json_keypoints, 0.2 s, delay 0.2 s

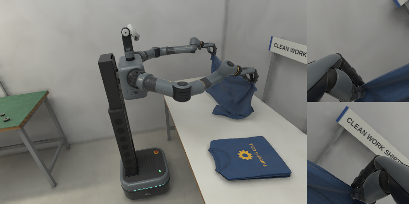R 792 -259 1114, 49 0 -87, 87 1 49, 1, tips 16 35 125, 24 52 125, 6 53 126, -13 48 122. L 801 325 1133, 49 -1 -87, -87 2 -49, 0, tips 16 -35 124, 24 -50 125, 6 -52 125, -13 -48 121. Base. Camera 75 -1249 1655, 7 86 -51, 98 -14 -11
{"right": {"points": [733.8, -258.8, 1218.6, 783.1, -258.9, 1108.7, 801.2, -258.7, 1118.8], "thumb": [16.1, 35.2, 124.9], "index": [23.9, 52.0, 125.4], "middle": [5.6, 52.6, 126.0], "ring": [-12.6, 47.8, 121.5]}, "left": {"points": [742.1, 325.4, 1237.2, 792.1, 324.9, 1127.7, 809.5, 324.5, 1137.5], "thumb": [16.2, -34.5, 124.4], "index": [23.7, -50.3, 124.9], "middle": [5.6, -51.6, 125.3], "ring": [-12.6, -47.5, 121.4]}, "base": [0.0, 0.0, 0.000]}

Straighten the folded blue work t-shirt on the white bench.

{"right": {"points": [763.1, -258.9, 1194.3, 810.8, -259.0, 1083.7, 828.4, -258.8, 1093.1], "thumb": [19.4, 60.0, 115.9], "index": [22.8, 39.4, 120.2], "middle": [5.6, 43.8, 122.3], "ring": [-13.1, 47.1, 121.2]}, "left": {"points": [771.9, 324.4, 1212.8, 819.4, 324.3, 1102.2, 837.1, 324.0, 1111.6], "thumb": [19.2, -58.1, 115.8], "index": [22.6, -37.7, 119.3], "middle": [5.6, -44.8, 121.6], "ring": [-12.1, -47.4, 121.3]}}
